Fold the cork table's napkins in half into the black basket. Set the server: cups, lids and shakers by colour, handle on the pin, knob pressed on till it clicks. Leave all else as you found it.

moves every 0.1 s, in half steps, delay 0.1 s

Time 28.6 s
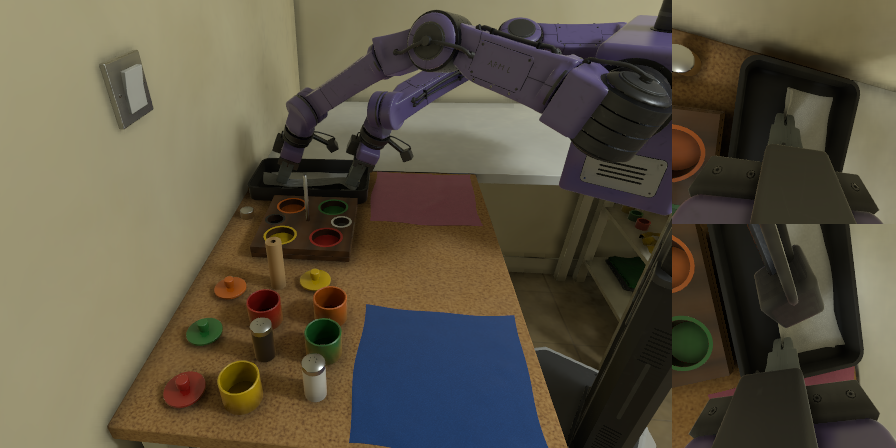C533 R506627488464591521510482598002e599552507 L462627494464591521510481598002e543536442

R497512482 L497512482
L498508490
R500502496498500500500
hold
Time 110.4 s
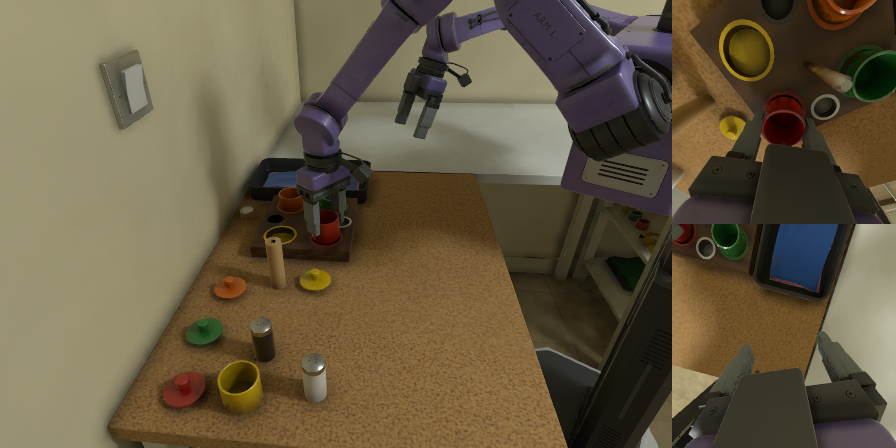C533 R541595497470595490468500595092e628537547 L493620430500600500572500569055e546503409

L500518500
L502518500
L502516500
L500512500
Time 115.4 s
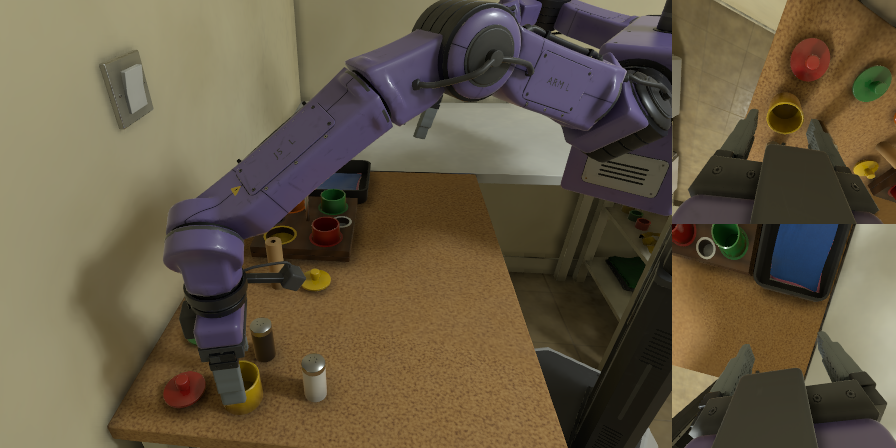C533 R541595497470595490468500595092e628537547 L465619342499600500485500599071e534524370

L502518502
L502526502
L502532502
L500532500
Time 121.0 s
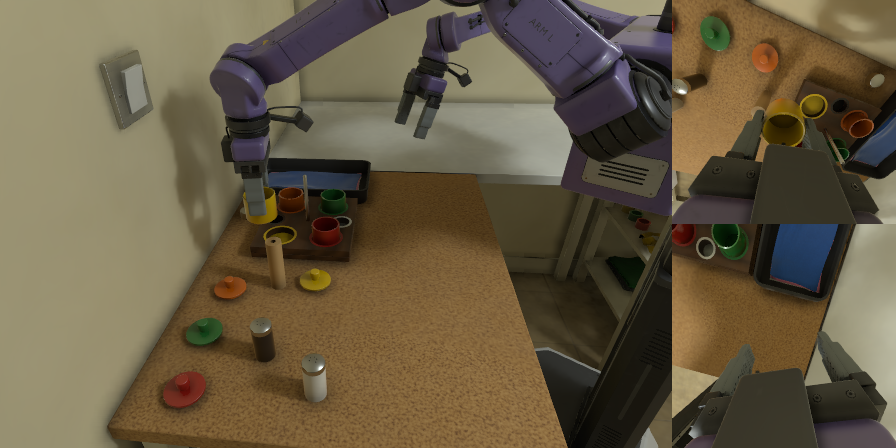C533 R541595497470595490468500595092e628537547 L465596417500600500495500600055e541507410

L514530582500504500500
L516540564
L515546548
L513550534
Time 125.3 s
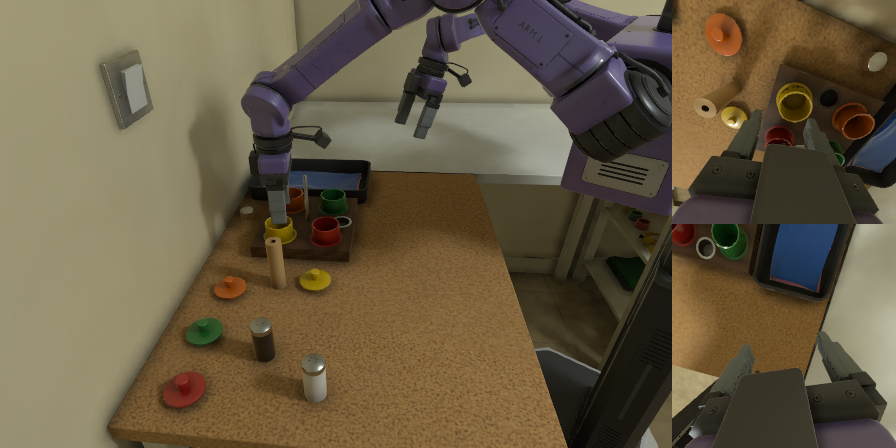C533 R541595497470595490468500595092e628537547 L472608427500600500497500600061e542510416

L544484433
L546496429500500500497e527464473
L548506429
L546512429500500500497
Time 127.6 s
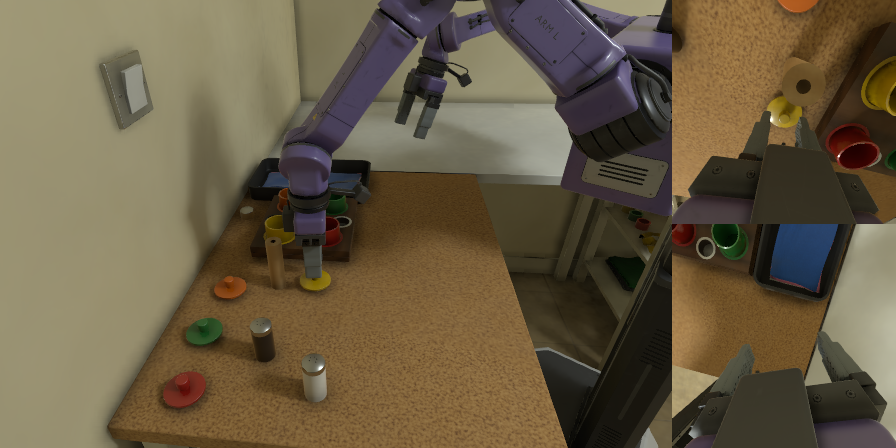C533 R541595497470595490468500595092e628537547 L488624403500600500497500600037e542505404

L500520500
L500524500
L500526500
L500522500
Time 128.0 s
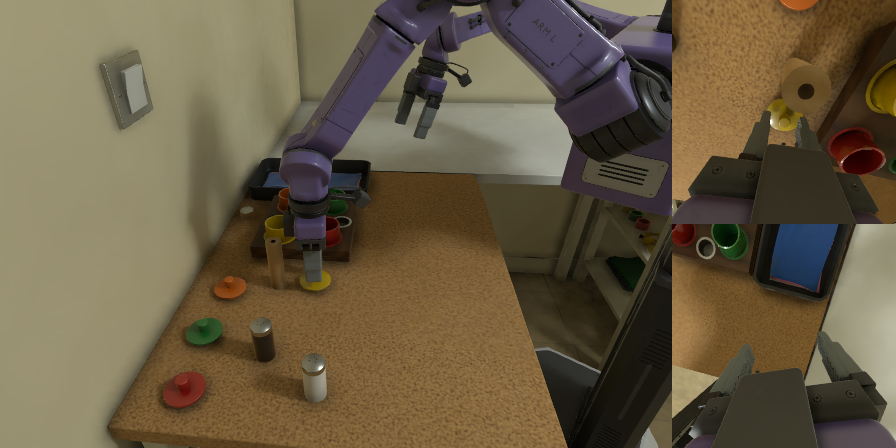C533 R541595497470595490468500595092e628537547 L488626402500600500497500600037e541507405

L500516500
L502508500
hold
hold
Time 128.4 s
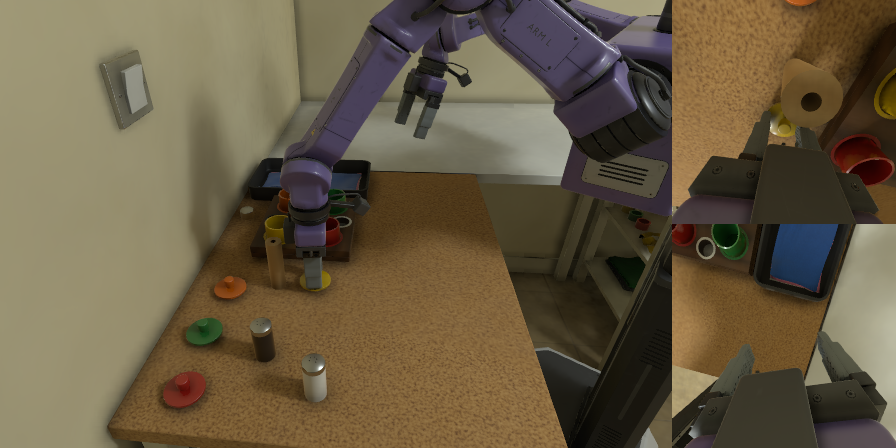C533 R541595497470595490468500595092e628537547 L488630402500600500497500600037e539508405

hold
L500500500500500500497
hold
L500500500500500500497
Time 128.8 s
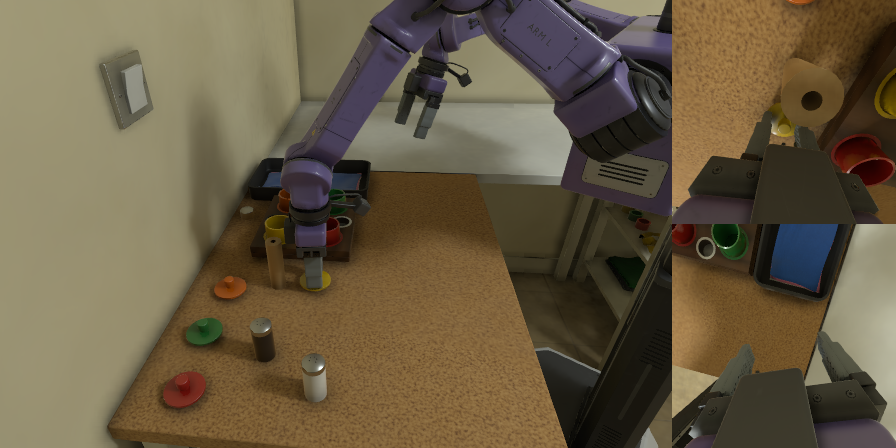C533 R541595497470595490468500595092e628537547 L488630402500600500497500600034e539508405

hold
L500498500500500500497
hold
L500498500500500500497
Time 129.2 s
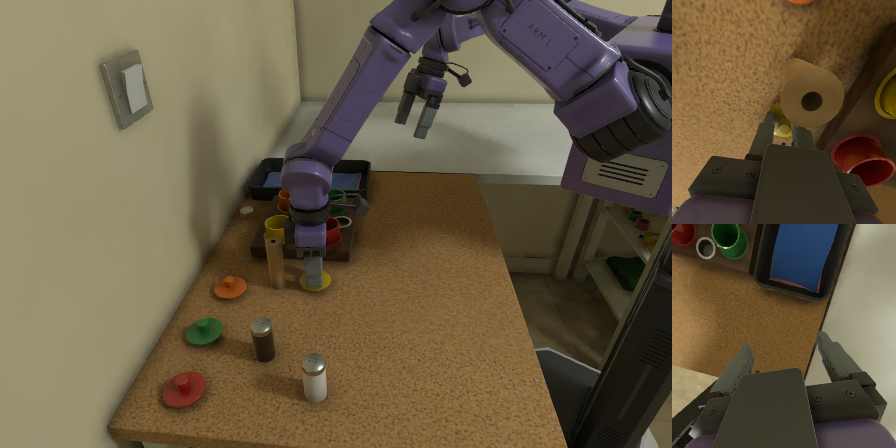C533 R541595497470595490468500595092e628537547 L488630403500600500497500600028e539508405

hold
L500500500500500500497
hold
L500500500500500500497
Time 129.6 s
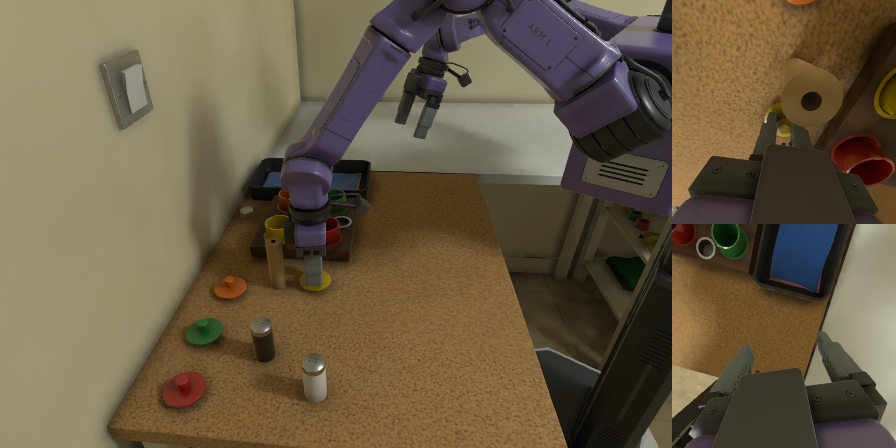C533 R541595497470595490468500595092e628537547 L488630402500600500497500600022e539508405

hold
L500500500500500500497
hold
L502500500500500500497
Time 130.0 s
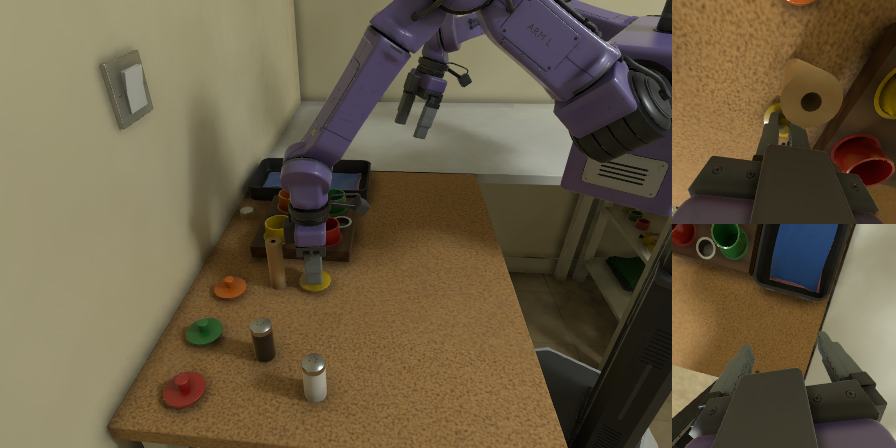C533 R541595497470595490468500595092e628537547 L488630403500600500497500600017e539508405

hold
hold
L500500500500500500497
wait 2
L500494500
L500486500
L500472500
L502458500
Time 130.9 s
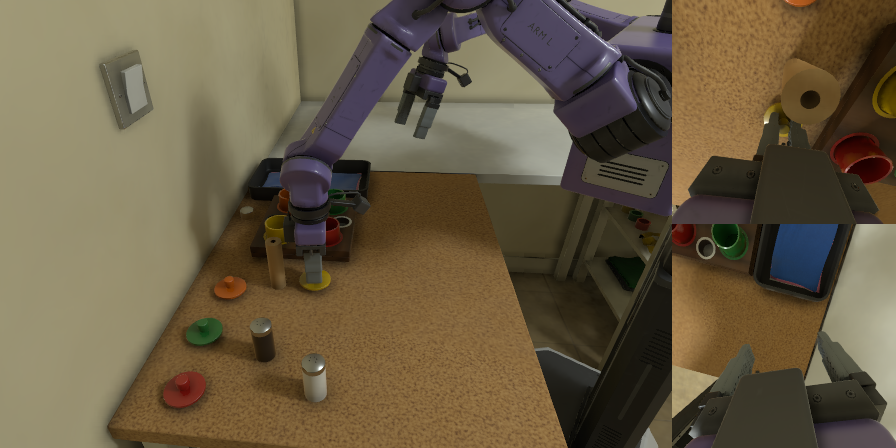C533 R541595497470595490468500595092e628537547 L488628402500600500497500600017e540507404

L502444500
L500436502
L498432504
L496436512
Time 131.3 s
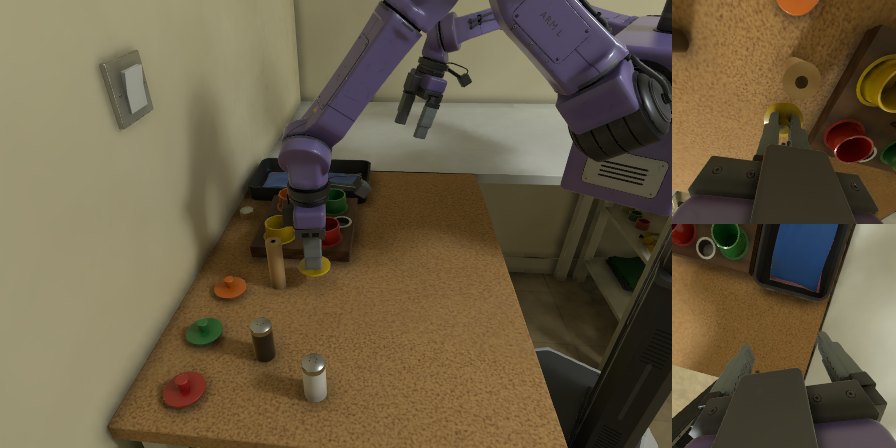C533 R541595497470595490468500595092e628537547 L488618403500600500497500600017e545502404

L493442524
L489450538
L484456554
L480464565
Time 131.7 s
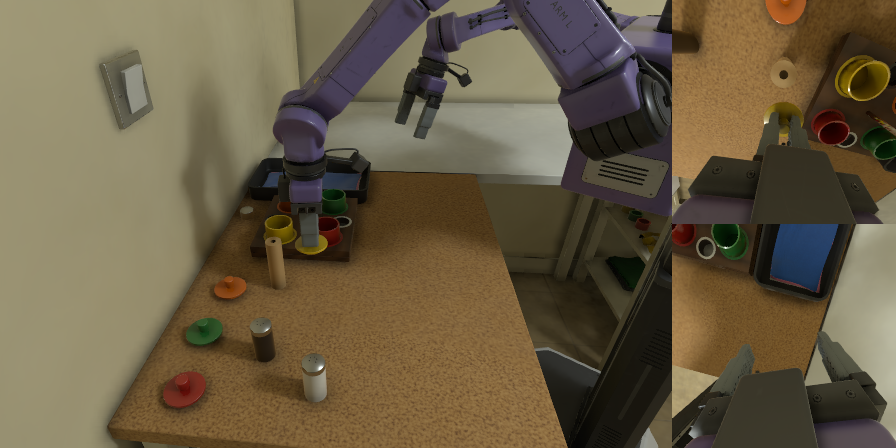C533 R541595497470595490468500595092e628537547 L486610407500600500497500600017e549499406

L478470571
L474476571
L468482567
L462488559
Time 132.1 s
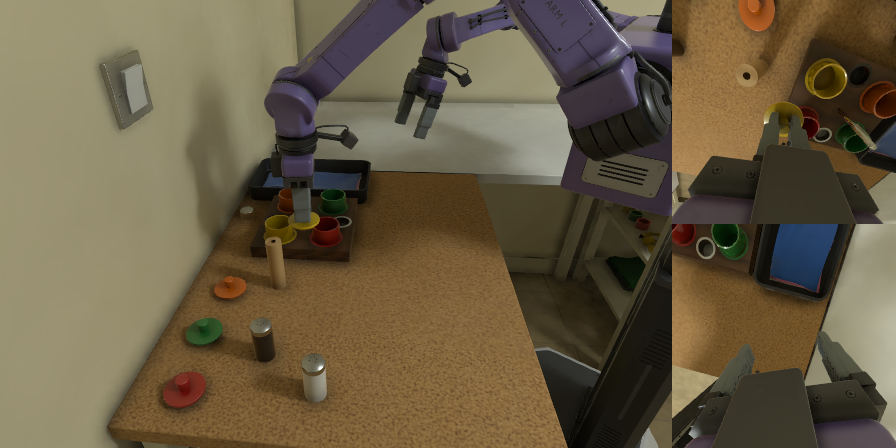C533 R541595497470595490468500595092e628537547 L482604420500600500497500600017e549500412

L454496553
L449502547
L451508543
L455512537
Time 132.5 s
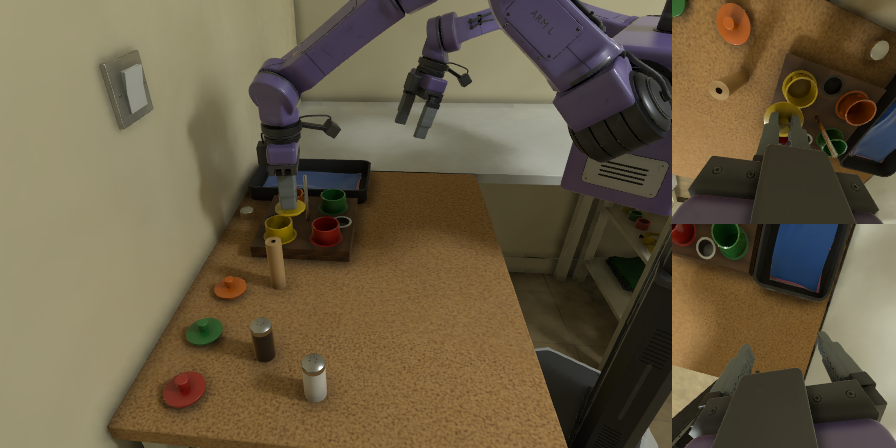C533 R541595497470595490468500595092e628537547 L473604428500600500497500600017e545506416

L463518529
L473522521
L484526512
L492528506
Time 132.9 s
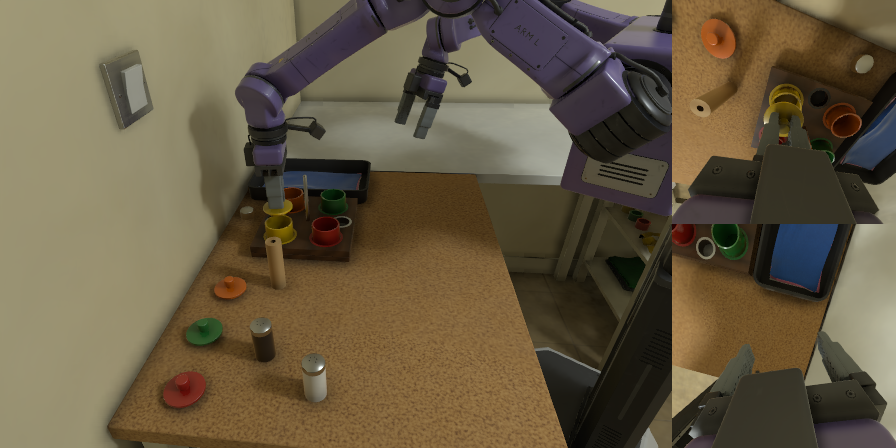C533 R541595497470595490468500595092e628537547 L468608432500600500497500600017e540513418

L498524502
L500518500
hold
hold
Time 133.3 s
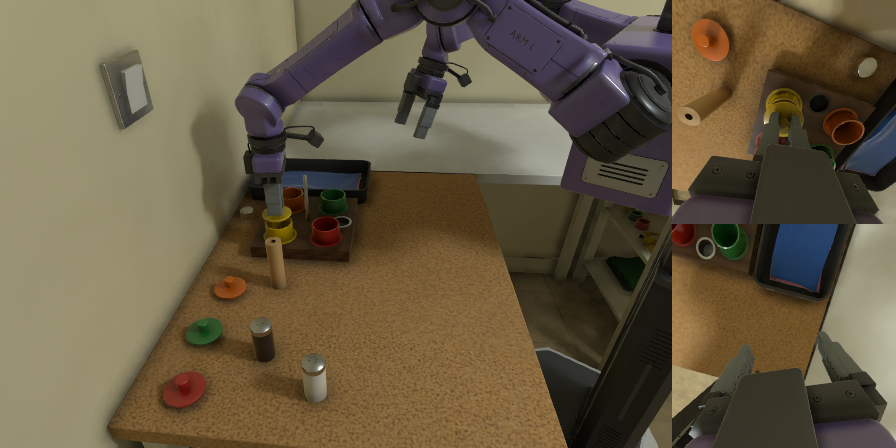C533 R541595497470595490468500595092e628537547 L468611432500600500497500600017e539514418

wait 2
L500502500
L502504500
L502508500
L502510500
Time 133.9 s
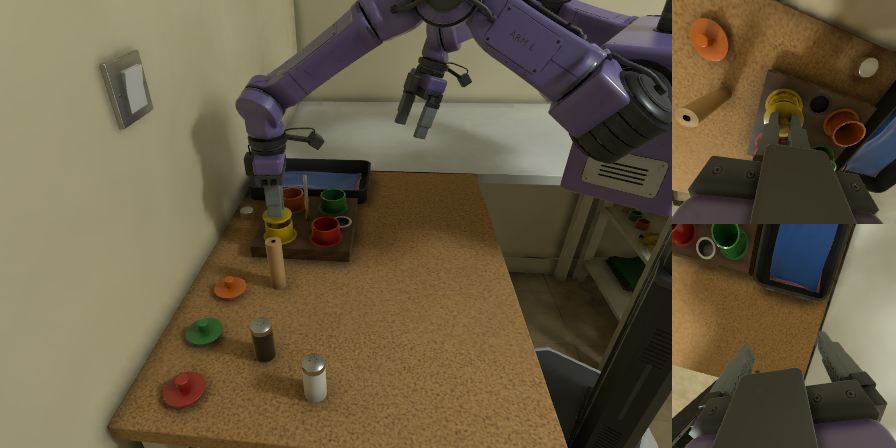C533 R541595497470595490468500595092e628537547 L468612432500600500497500600017e539515418

L502514500
L502516500
L500516500
L500514500
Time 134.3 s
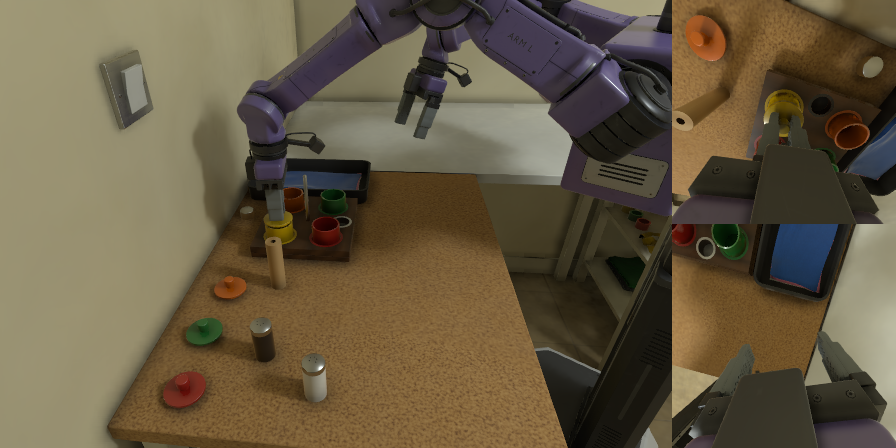C533 R541595497470595490468500595092e628537547 L468614432500600500497500600017e539515418

L500512500
L500510500
hold
hold
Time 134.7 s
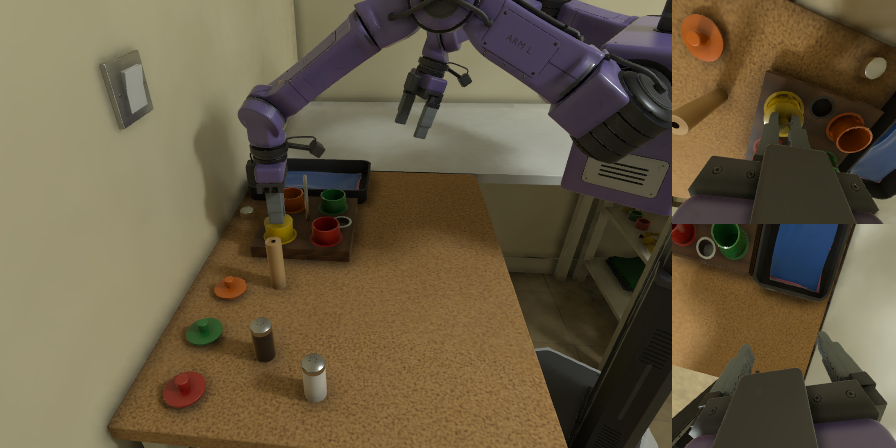C533 R541595497470595490468500595092e628537547 L468616432500600500497500600017e538517419

hold
L500502500500500500519
L500500500
L500496500
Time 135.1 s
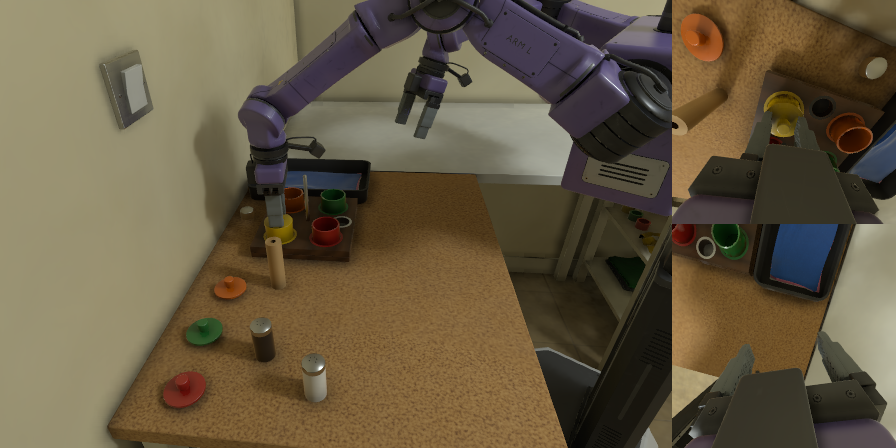C533 R541595497470595490468500595092e628538547 L468616432500600500497500600036e538517419

L502492500
L502488500
L500484500
L500474500
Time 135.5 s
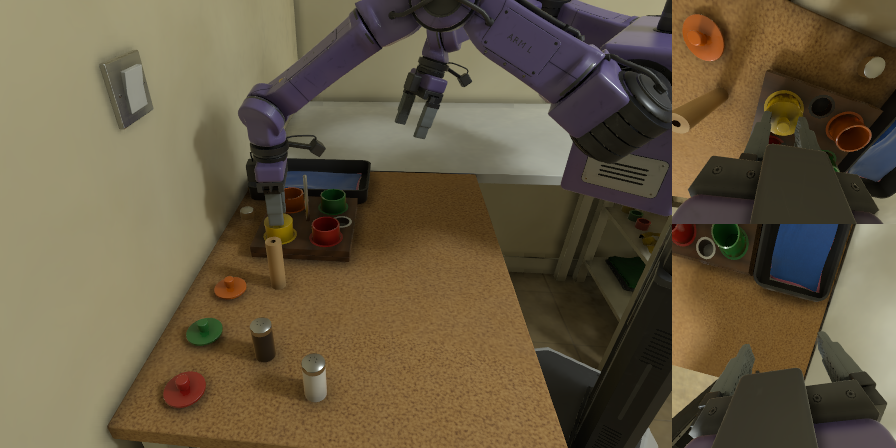C533 R541595497470595490468500595092e628537547 L468615432500600500497500600036e538516418

L498462496
L494452488500502502500
L487450478500506504500
L479456465500510506500
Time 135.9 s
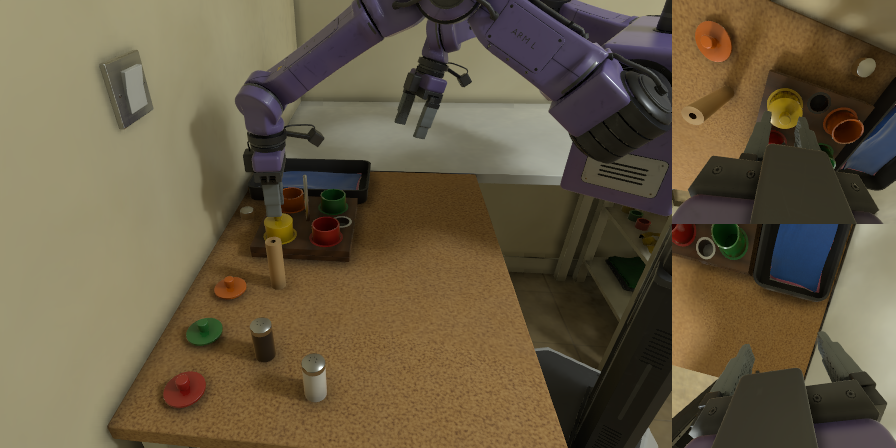C533 R541595497470595490468500595092e628537547 L467608431499600500498500600036e540512417

L471466451500514508500
L462474441500516508500
L458480433500518510500
L456486431500518510500
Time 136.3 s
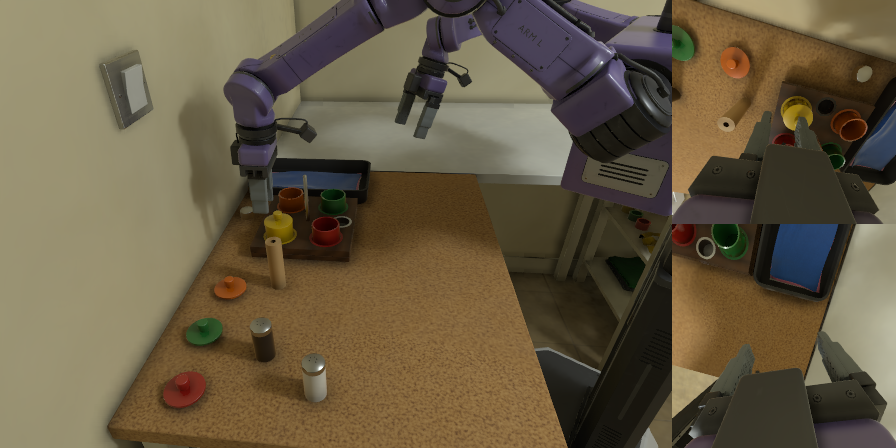C533 R541595497470595490468500595092e628537547 L462603422494600500507500600036e539511411

L458492429502518512500
L460502429502518512500
L460510429502518510500
L462520431500518510500e481520463
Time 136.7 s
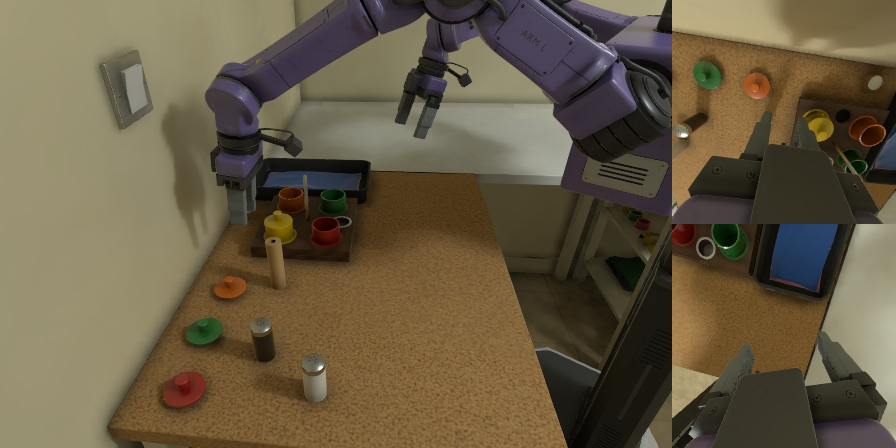C533 R541595497470595490468500595092e628537547 L456602411489599502516499599036e538511405

L466526433500516508500
L472532443500514508500
L479538455500512506500
L485544470
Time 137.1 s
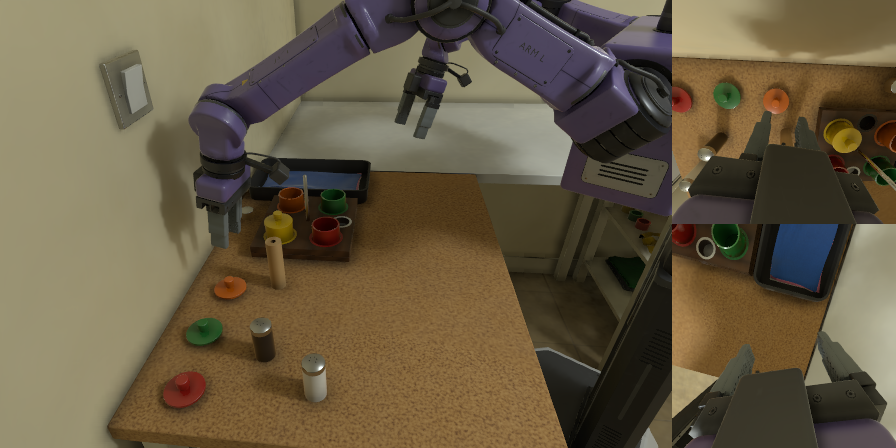C533 R541595497470595490468500595092e628537547 L450607400484599504526500596036e534516397

L492548484
L496552494
L498554498
L500550498
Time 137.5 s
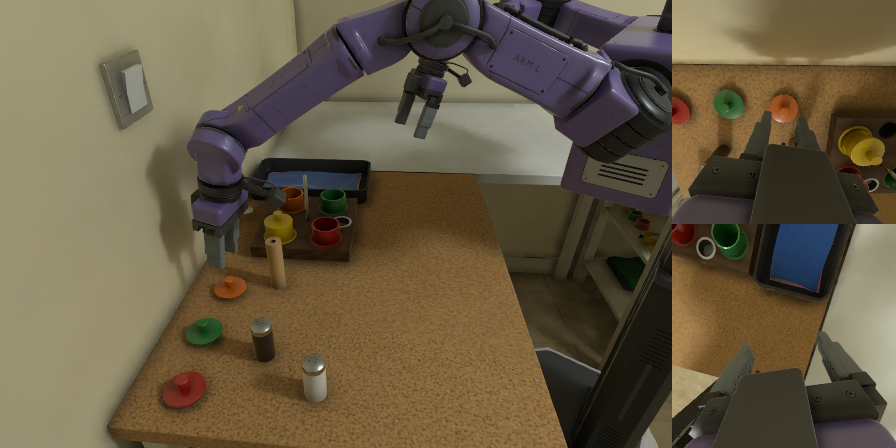C533 R541595497470595490468500595092e628537547 L448616398484599504528500596036e531521396

L502544500
L500534500
L500524500
L500512500
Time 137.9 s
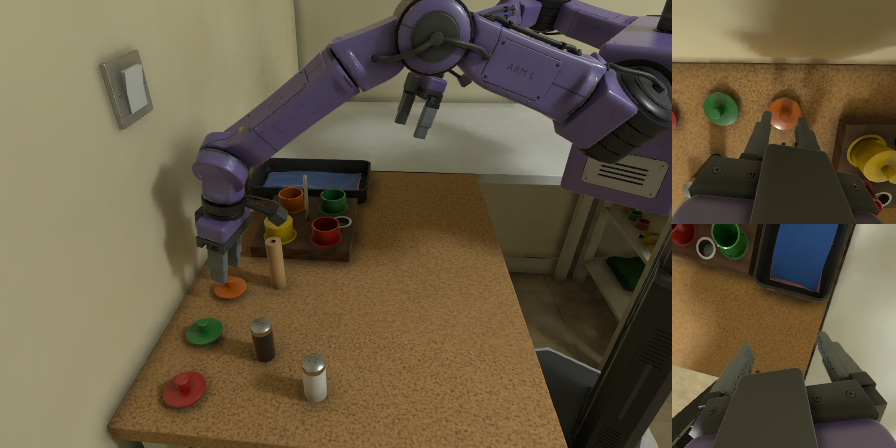C533 R541595497470595490468500595092e628537547 L448622398484599504528500596036e529525396

hold
hold
hold
L500502500
L500508500
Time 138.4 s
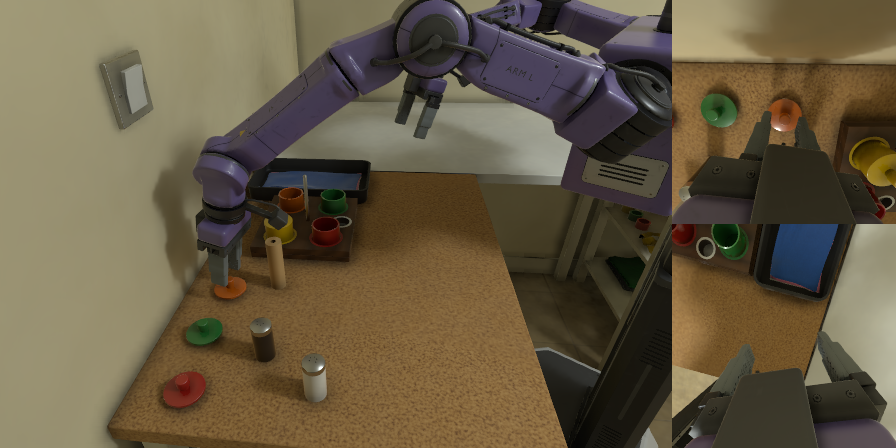C533 R541595497470595490468500595092e628537547 L449623398484599504528500596036e529525396

L502514500
L502520502
L502524502
L500524502
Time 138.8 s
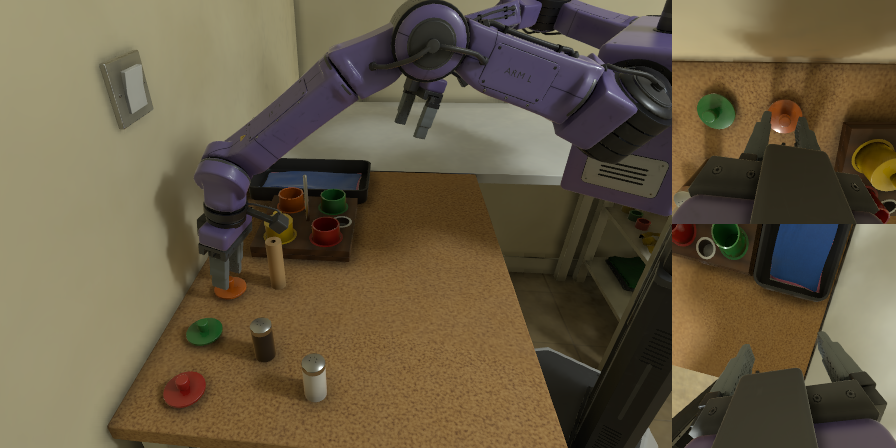C533 R541595497470595490468500595092e628537547 L449626398484599504528500596036e528526396

L500520502
L500514502
hold
hold
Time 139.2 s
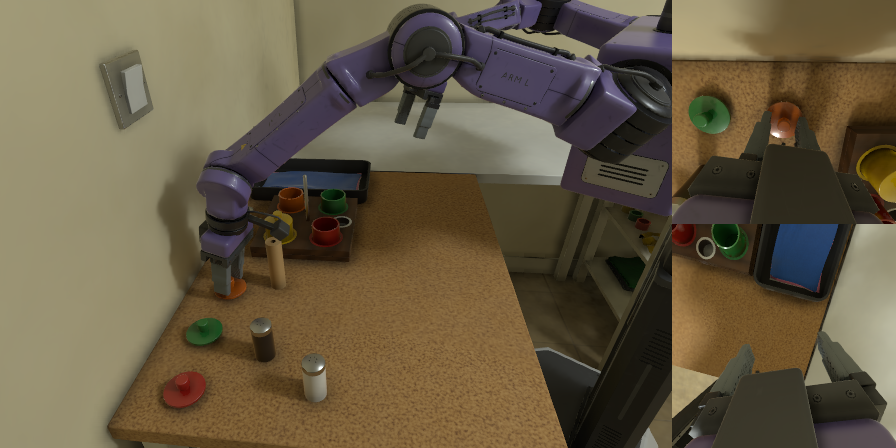C533 R541595497470595490468500595092e628537547 L449629398484599504528500596036e528528396

hold
L500500500500500500497
hold
L500500500500500500497
hold
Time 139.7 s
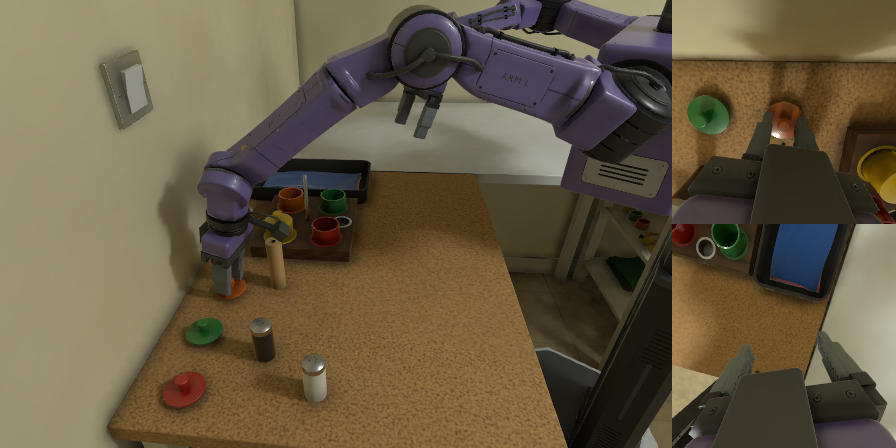C533 R541595497470595490468500595092e628537547 L449629398484599504528500596033e528528396

L500500500500500502497
hold
L500498500500500500497
hold
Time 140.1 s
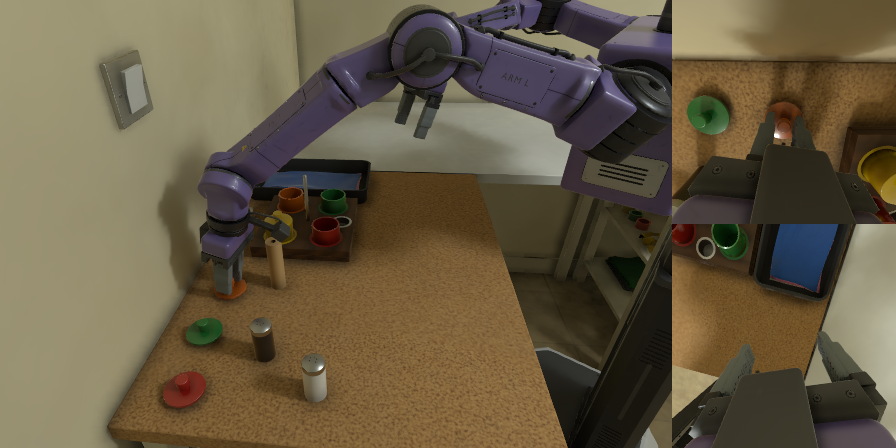C533 R541595497470595490468500595092e628537547 L449629398483598504528500596024e528528396

L500498500500500500497
hold
L502500500500500500497
hold
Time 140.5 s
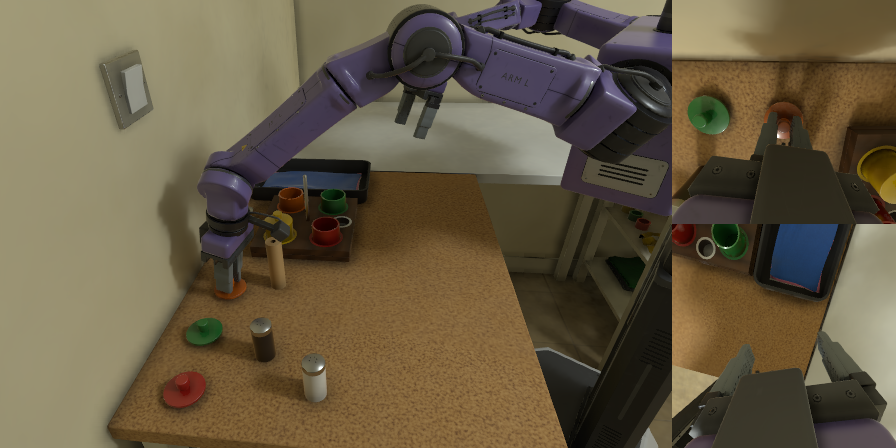C533 R541595497470595490468500595092e628537547 L449629398483598505528500596018e528528396

L500500500500500500497
L500500500
L500500500500500500497
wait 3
L500492500
L500484500
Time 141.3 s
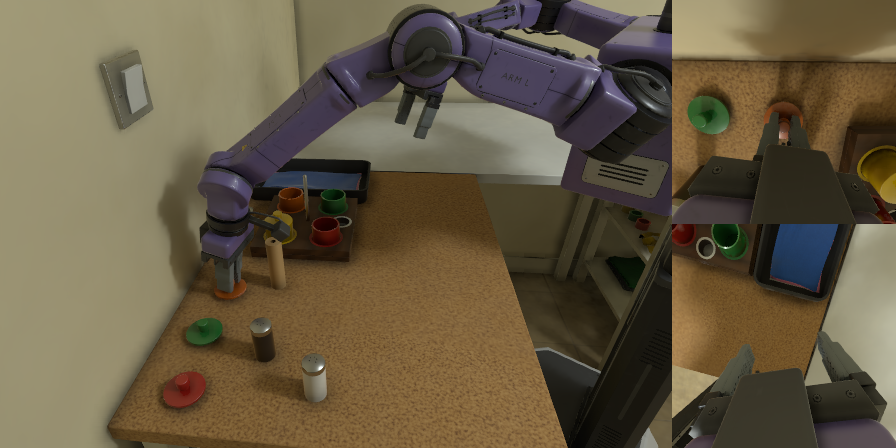C533 R541595497470595490468500595092e628537547 L449629398483599504528500596017e528528396

L500466500
L500452500
L502434504
L504428508
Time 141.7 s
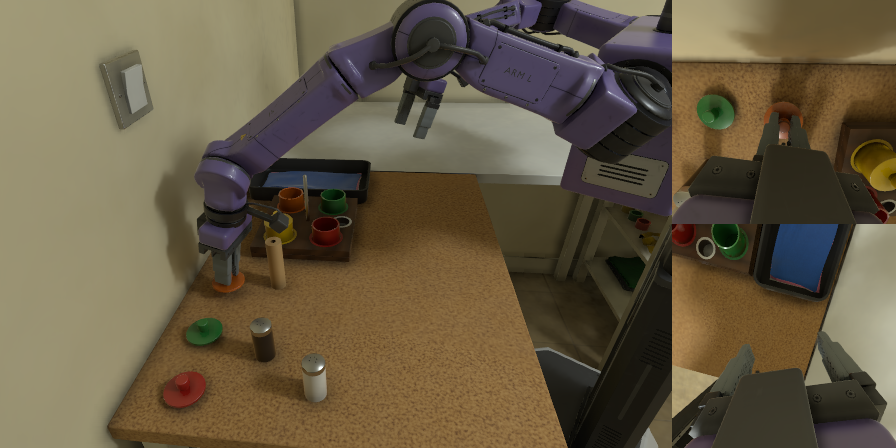C533 R541595497470595490468500595092e628537547 L449623398483598504528500596017e529526396

L505426520
L509430538
L514438562
L518444582
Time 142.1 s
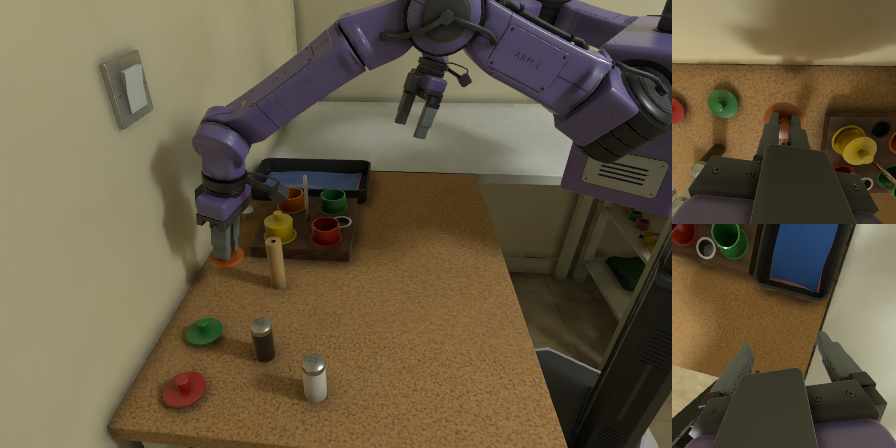C533 R541595497470595490468500595092e628537547 L450610403483598505528500596017e533517398

L523450595
L525456603
L527464607500502500500
L529474609
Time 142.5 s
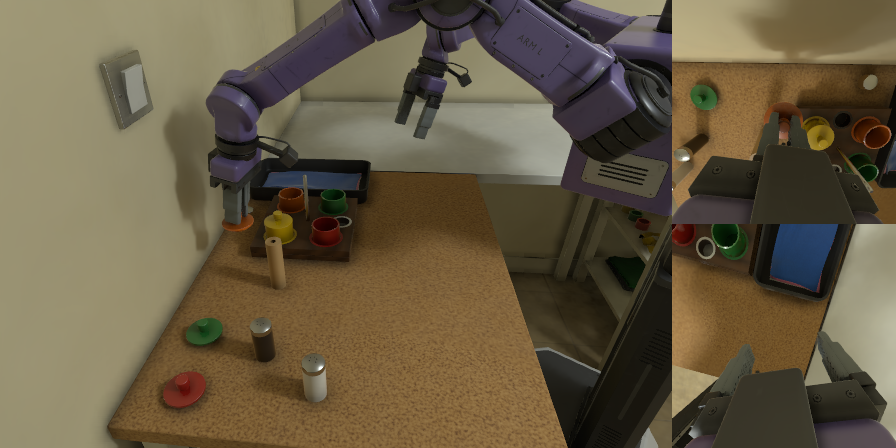C533 R541595497470595490468500595092e628537547 L453603420483598504528501596017e538512407

L531484609
L533492611502504500500
L535500611
L537502611502504500500
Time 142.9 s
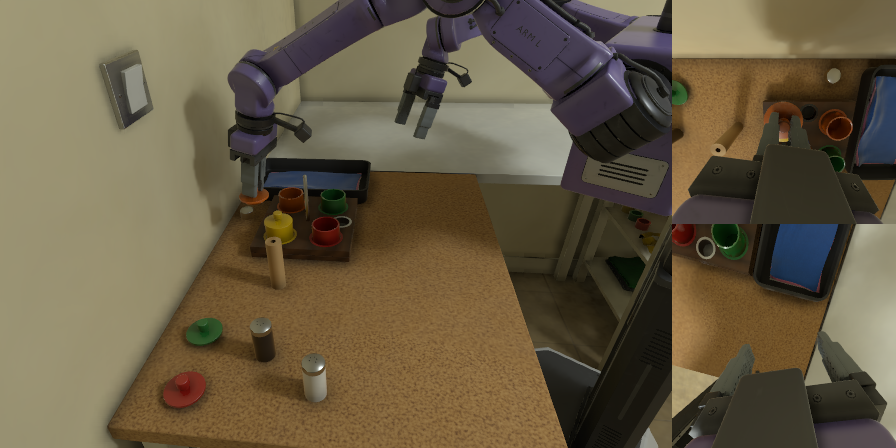C533 R541595497470595490468500595092e628537547 L458601439483598505530500596017e541510416

L539506605
L541510597500502500500
L542516581500502500500
L542520567
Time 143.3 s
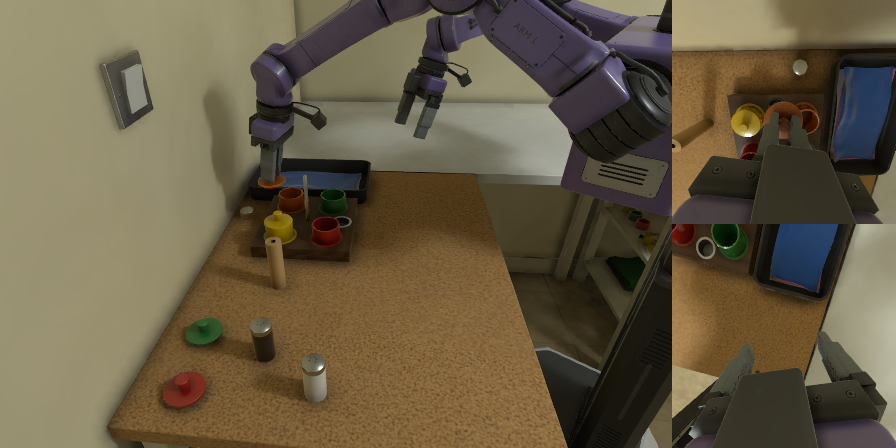C533 R541595497470595490468500595092e628537547 L465602455483598505531500595017e545511425

L537526547e517504536
L531532533
L521532519
L512532510
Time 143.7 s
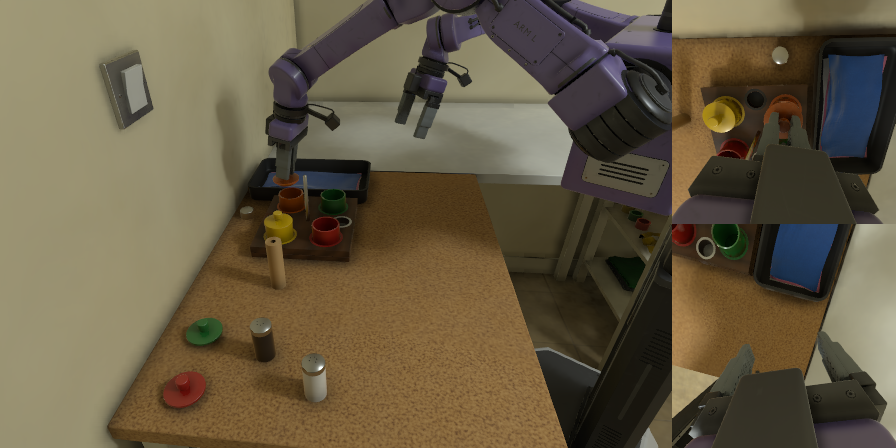C533 R541595497470595490468500595092e628537547 L470607462483598505531500595017e547512430

L504524504
L502518500
hold
hold
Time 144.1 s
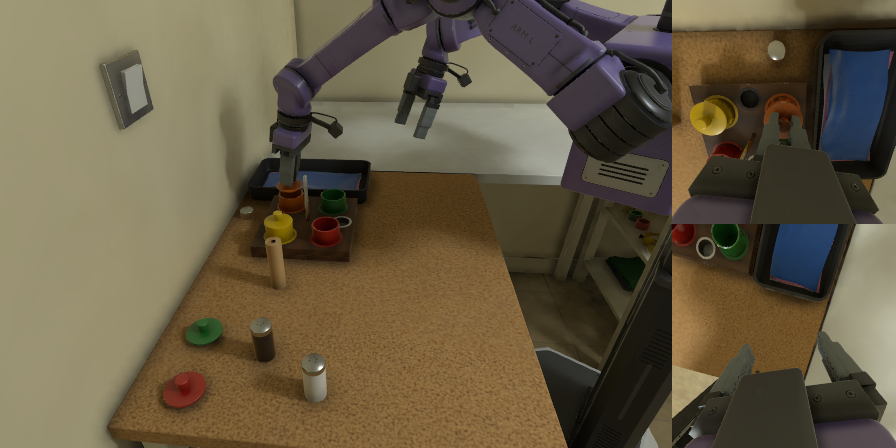C533 R541595497470595490468500595092e628537547 L471611463483598505531500595017e546514431

L500500500
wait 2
L500502500
L500504500
L500508500
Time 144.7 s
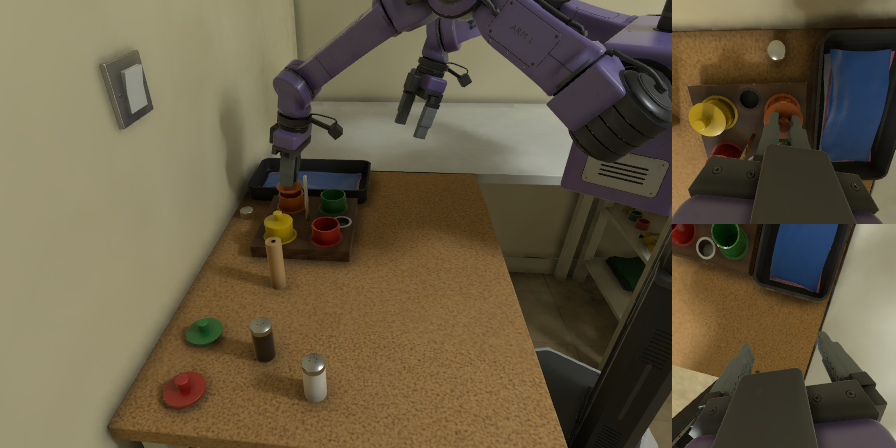C533 R541595497470595490468500595092e628537547 L471611463483598505531500595017e546514431

L500510498
L500514498
L500514498
L500516500
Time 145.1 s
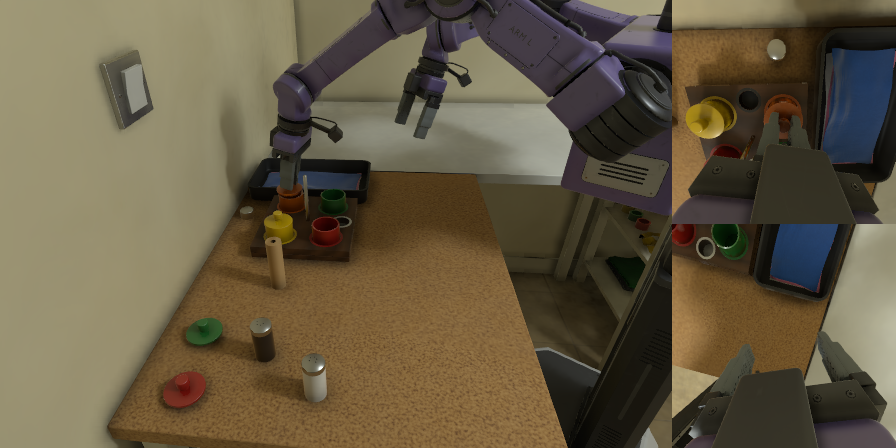C533 R541595497470595490468500595092e628537547 L471613462483598505531500595017e546515431

L500514500
L500514500
L500510500
hold
